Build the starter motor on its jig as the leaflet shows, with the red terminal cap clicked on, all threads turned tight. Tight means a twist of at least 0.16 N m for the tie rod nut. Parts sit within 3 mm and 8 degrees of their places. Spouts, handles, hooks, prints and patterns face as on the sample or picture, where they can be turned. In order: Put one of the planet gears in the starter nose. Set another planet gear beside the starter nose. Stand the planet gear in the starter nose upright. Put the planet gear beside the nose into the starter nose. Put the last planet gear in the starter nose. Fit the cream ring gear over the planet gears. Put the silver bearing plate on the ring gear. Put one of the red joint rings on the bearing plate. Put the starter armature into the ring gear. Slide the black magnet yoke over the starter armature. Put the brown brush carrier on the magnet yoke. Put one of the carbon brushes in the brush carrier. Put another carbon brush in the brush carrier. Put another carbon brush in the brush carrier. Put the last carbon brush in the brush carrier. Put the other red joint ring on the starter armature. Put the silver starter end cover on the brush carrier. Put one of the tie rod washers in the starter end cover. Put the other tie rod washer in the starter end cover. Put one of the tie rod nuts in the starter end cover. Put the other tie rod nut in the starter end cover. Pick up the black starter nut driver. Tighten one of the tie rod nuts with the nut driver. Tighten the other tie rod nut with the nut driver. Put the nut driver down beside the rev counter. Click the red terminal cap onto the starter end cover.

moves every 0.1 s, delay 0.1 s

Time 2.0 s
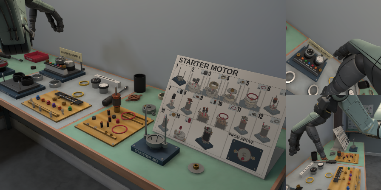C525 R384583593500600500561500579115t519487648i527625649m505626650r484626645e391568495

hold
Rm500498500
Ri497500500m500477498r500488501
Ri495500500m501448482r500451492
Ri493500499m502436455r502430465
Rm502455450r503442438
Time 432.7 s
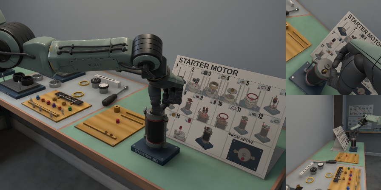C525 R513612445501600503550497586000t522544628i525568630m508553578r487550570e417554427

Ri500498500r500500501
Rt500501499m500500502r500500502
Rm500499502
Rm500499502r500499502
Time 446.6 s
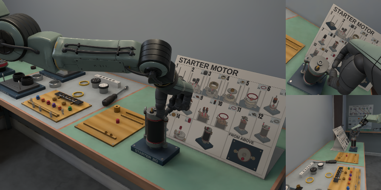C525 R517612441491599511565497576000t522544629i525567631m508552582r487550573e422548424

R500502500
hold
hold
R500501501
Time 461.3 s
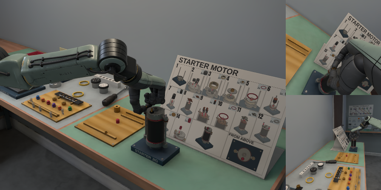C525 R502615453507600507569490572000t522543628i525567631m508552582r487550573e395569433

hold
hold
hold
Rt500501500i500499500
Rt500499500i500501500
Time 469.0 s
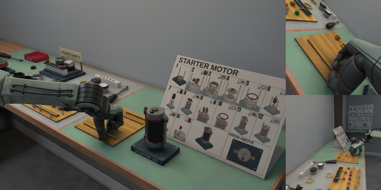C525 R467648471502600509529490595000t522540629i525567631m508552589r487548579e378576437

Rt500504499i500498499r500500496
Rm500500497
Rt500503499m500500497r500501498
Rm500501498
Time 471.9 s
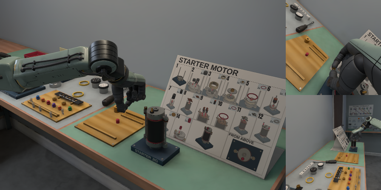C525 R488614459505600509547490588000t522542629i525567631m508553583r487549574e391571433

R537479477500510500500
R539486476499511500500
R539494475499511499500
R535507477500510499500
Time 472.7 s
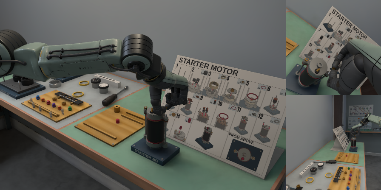C525 R517611441506600507569491571000t522542629i525567631m508553583r487549574e411558426

R499504501500500499500m500500498r500501498
Ri500498499m500500499r500501499
hold
Rm500500501r500500501
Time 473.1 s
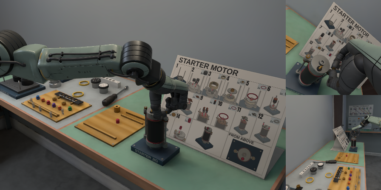C525 R517613441507600507569490571000t522542629i525566630m508553581r487550572e411559426

Rt500502499
R500501500
hold
R500501500
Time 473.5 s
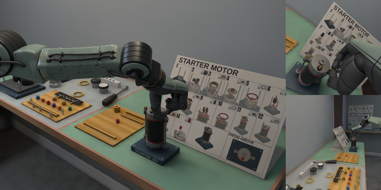C525 R517613441507600507569490571000t522542629i525566630m508553582r487550573e411559427

R500501500
hold
R500500500
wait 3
R500501500
R500502500
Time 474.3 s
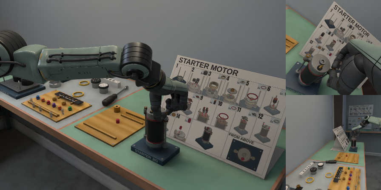C525 R517614441507600507569490571000t522542629i525566630m508553582r487550573e411559426

hold
hold
hold
R499501500
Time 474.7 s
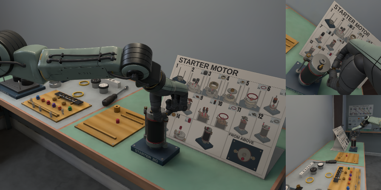C525 R517614441507600507569490571000t522542628i525566630m508553582r487550573e411559426

hold
hold
R500501500
hold
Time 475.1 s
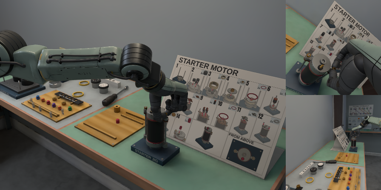C525 R517614441507600507569490571000t522542628i525567630m508553582r487550573e411559427

hold
hold
hold
hold
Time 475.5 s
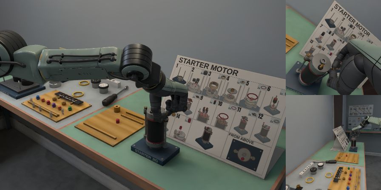C525 R517615441507600507569490571000t522542628i525567630m508553582r487550573e411559427

hold
hold
hold
R501500499
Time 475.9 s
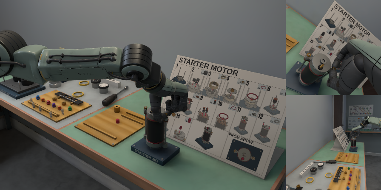C525 R517615441507600507569490571000t522542628i525567630m508553582r487550573e411559427

hold
hold
hold
hold
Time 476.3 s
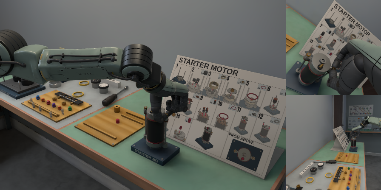C525 R517615441507600507569490571000t522542628i525567630m508553582r487550573e411558426

R500500500
R500501500
hold
hold
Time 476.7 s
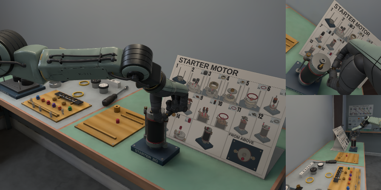C525 R517615441507600507569490571000t522542628i525567630m508553582r487550573e411558426

hold
Rt500501500i500499500
Rt499500500i500499500
Rt500499500i500501500
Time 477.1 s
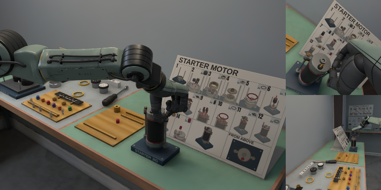C525 R517615441507600507569490571000t522542628i525567630m508553582r487550573e411558426

hold
Rt501499500i500501500
Rt500498500i500502500
Rt500497500i500503500
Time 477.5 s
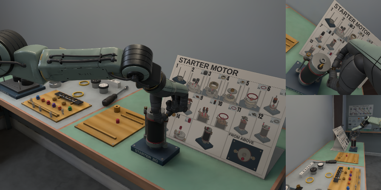C525 R517615441507600507569490571001t522541629i525568631m508553582r487550573e411558426

Rt500498500
Rt500501500i499503500m500500503r500499503
Rm500499505r500499505
Rm500500506r500499505
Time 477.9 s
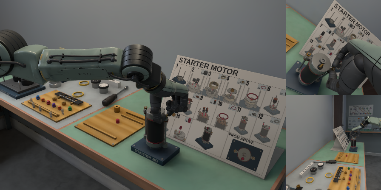C525 R517615441507600507569490571005t522539629i524571631m508553583r487550573e411558426

Rm500499504r500499504
Rm499500503
hold
hold
hold
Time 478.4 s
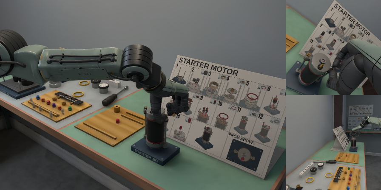C525 R517615441507600507569490571004t522540629i524573631m508552589r487548579e411558426

hold
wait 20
R500493500
R500485500
R500481500
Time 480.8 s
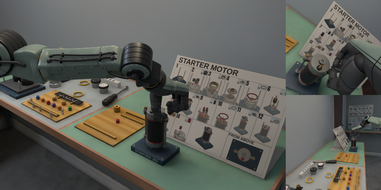C525 R517612441507600507569490571004t522540629i524573631m508552589r487548579e411559426

R499482500
R500489500
R500497500
hold
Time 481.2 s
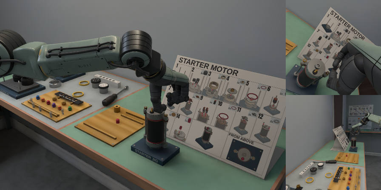C525 R517607441507600507569490571004t522540629i524573631m508552589r487548579e411558426

hold
Rt500499501i500502502m500500501
Rt500491510i498512512m500501513
Rt500477519i499530519m499512537
Rt499457518i502543515m498545554
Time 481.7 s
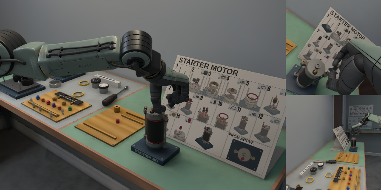C525 R517607441507600507569490571022t522530640i522588644m507553607r487548579e411558426

Rt498459508i508536505m500568543
Rt498474500i504519499m501558520
Rt498488497i505507498m502531503
Rt499495499m501511500
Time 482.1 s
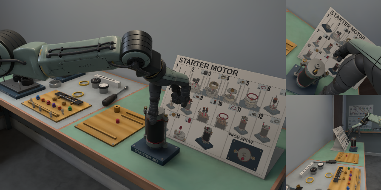C525 R517607441507600507569490571113t520490648i528624650m507620650r487548579e411558426

Rm501504500
Ri501501500
R500499500t500506501i500497501m500499500
R500493500t500509501i500492501m500495500
R499485501t500511501i500489501m500492500
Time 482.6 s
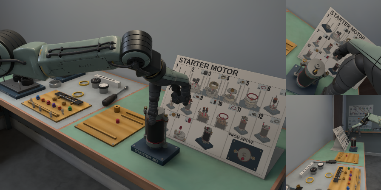C525 R517606441507600507569490571115t520490648i530623650m508625650r487548579e411558426

R495480510500503500500t500511500i500489500m500490500
R490479522500508501500t500511500i500490500m500490500
R484487533499511501500t500511500i500490500m500490500
R480497541499514501500t500511500i500490500m500489500
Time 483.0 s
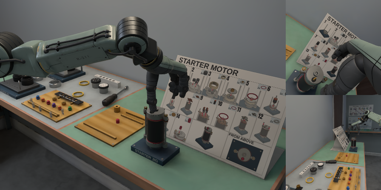C525 R515599445507600507573490567090t520503649i530610650m508614650r487548579e408561429

R478505545499515501500t500511500i500489500m500489500
R479507544499515501500t500511500i500489500m500489500
R479508543500515501500t500510500i500489500m500489500
R478509542500515501500t500508500i500495500m500489500
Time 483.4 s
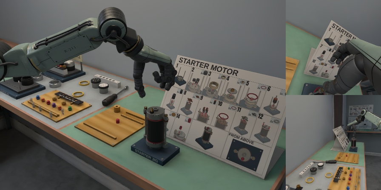C525 R506599464507600503587493550063t520517649i530596650m508600650r487548579e396569439

R477510542500514502500t500501500i500495500m500495500
R477511542500514502500t500502500m500495500
R477512541500515501500t500501500m500499500
R477513541500515501500t500499500
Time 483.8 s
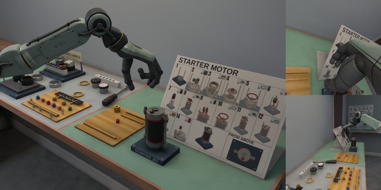C525 R494604484505600501596495526047t520523649i530588650m508590650r487548579e383574449

R476515540500515501500t499500500m500499500
R477516539500514501500t500501500
R476517539500514502500
R476517539500514502500t500501500
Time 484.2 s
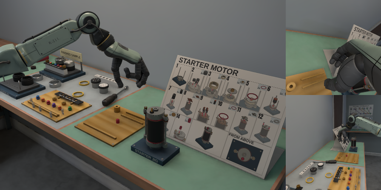C525 R485610500504600500600496506046t519523649i530588650m508589650r487548579e379575454

R476518538500514501500
R476519537500514501500
R476521536501514502500
R476522535501514502500
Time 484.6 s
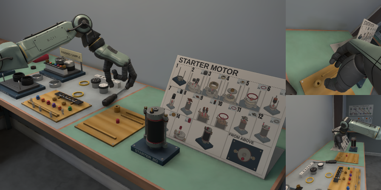C525 R473619518502600499598498482045t519524649i530588650m508588650r487548579e377573464

R477520534500513501500
R478519531500512501500
R483515524501510501500
R489510516501507501500
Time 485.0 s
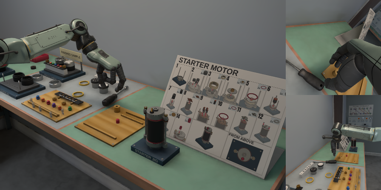C525 R463628532501600499593499463045t519524649i530588650m508588650r487548579e378569474

R494505508
hold
hold
R501506500
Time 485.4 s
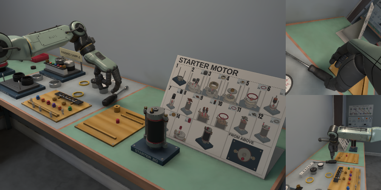C525 R461630536500600500591500459045t519524649i530588650m508588650r487548579e378568476

R501514500
R501520499
R501521499
R501519499
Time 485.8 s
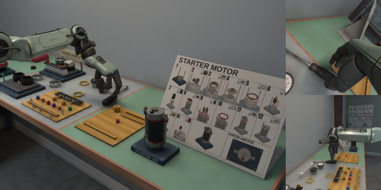C525 R461636536500600500591500459045t519524649i530588650m508588650r487548579e379568477

R500515500
R500512500
R500509500
R500505500
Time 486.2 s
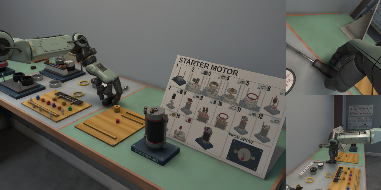C525 R461644535500600500591500459045t519524649i530588650m508588650r487548579e380567478

hold
hold
hold
Rt500504500i500496500m500496500
Rt500505500i500494500m500495500
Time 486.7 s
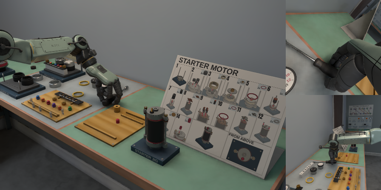C525 R461644535500600500591500459045t519524649i530588650m508588650r487548579e380567478

Rt500505500i500494500m500495500
Rt500504500i500494500m500495500
Rt500504500i500494500m500495500
Rt500504500i500494500m500495500
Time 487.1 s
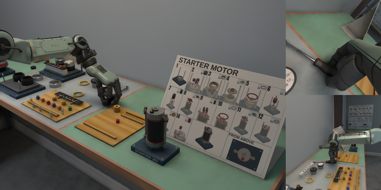C525 R461644535500600500591500459033t520529649i530581650m508582650r487548579e380567478

Rt500501500i500497500m500495500
Rt500499500i500499500m500495500
Rt500503499i500497499m500499499
Rt500508499i500495499m500499499r500500498
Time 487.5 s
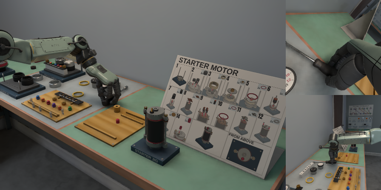C525 R461644536500600500591500459029t520529649i531577650m508577650r487548579e380567478

Rt500509498r500500496
hold
Rt501506499r500500496
Rm500497499r500500497
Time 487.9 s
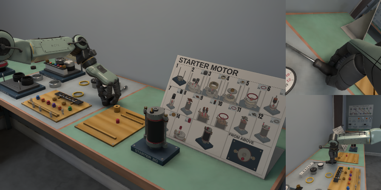C525 R461644535500600500591500459027t519532649i531577651m508578650r487548576e380567478

hold
R500496501r500501498
R501490502499500500500
R502484503498500501500
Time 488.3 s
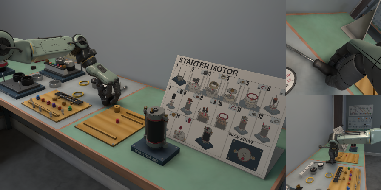C525 R461643536500600500591500459027t519531649i531576651m508578650r487549572e380567478

R502481504498500501500m500498499r500501499
R502481505498500501500
R503481506498500501500
R503480507498500501500
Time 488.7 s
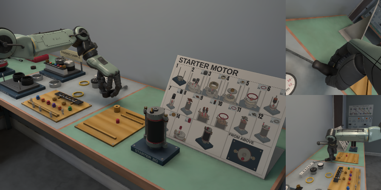C525 R462635537498600497591500459027t520531649i531576651m508577650r487550571e381566480

R503481507
R503482507499500501500
R504482508
R504483509
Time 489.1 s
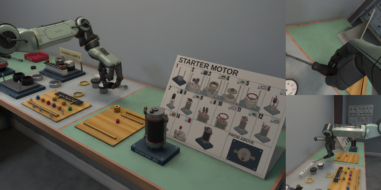C525 R464626541497600495591501459027t520531649i531576651m508577649r487550571e384562484

R504483510501500499500
R504483510502500499500
R504484509503500499500
R505484510505500498500
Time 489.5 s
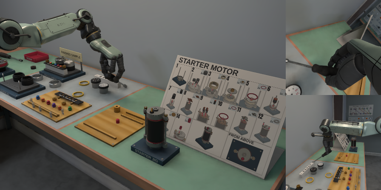C525 R466619545498600497591500459027t520531649i531576651m508577649r487550571e385560487

R505485511506500497500
R505487511507500497500
R505489510507500497500
R505490510507500497500
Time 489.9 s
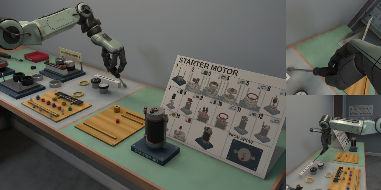C525 R468614550502600506591501459026t520532649i531575650m508577649r487550571e385560487

R505490510507500497500
R504491509507500497500
R504493509507500497500
R504494509507500496500t500506499i499497499m500497500
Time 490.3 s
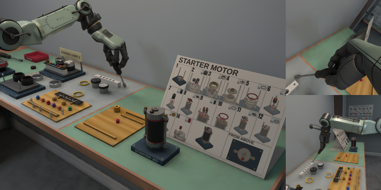C525 R470609556507598517591501459025t520532649i531574650m508577649r487550571e385561486

R504494508507500496500
R503494508507500497500
R504495508507500497500
R504496507506500497500
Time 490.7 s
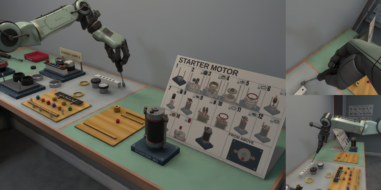C525 R472607559511596526591500459024t520533649i530573650m508577650r487550571e384562485

R503496506506500497500
R502497505505500498500
hold
hold
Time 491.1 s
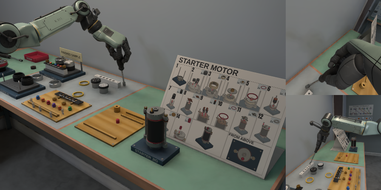C525 R473606562515593533591500459024t520533649i530573650m508577650r487550571e384563484

hold
hold
Rt500508498m500496498
Rt500513496i500495498m500493497
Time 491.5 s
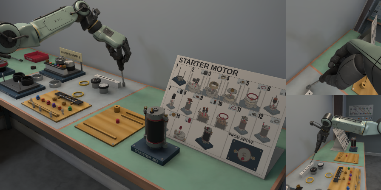C525 R473606562515593533591500459023t520533649i530573650m508577650r487550571e384563484

Rt501520494i499492497m500490496r500501499
Rr500501498
R500499500i499494498r500501497
hold
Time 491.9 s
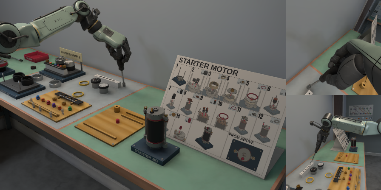C525 R473606562515593533591500459021t521535648i530571649m508577650r487551570e384563484

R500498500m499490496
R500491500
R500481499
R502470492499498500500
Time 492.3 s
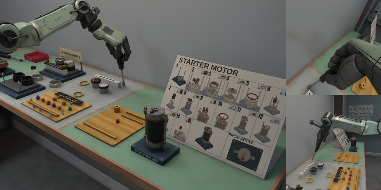C525 R473602562515593533591500459020t521535648i531571649m508577649r487551568e384562484

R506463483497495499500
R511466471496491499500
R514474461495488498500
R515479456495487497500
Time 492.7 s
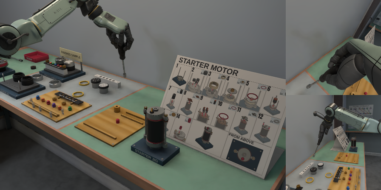C525 R477588550513595529596496471008t521543646i530567648m508573648r487551568e385565478

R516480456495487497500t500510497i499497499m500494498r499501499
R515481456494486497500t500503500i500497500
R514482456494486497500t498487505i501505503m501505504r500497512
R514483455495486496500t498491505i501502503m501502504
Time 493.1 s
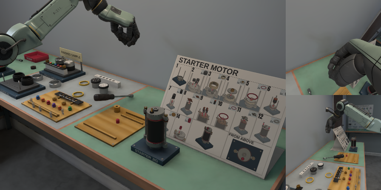C525 R484579531512596524599490492000t521549645i530566648m508568647r486551570e387568468

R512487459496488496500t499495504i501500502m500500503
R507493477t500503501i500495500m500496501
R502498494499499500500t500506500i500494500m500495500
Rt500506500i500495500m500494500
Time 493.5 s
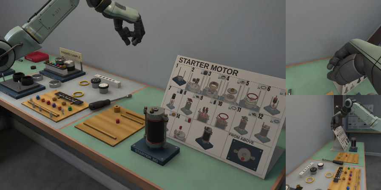C525 R488575519512597522599487504001t519546649i531565650m508567650r486549580e388569462

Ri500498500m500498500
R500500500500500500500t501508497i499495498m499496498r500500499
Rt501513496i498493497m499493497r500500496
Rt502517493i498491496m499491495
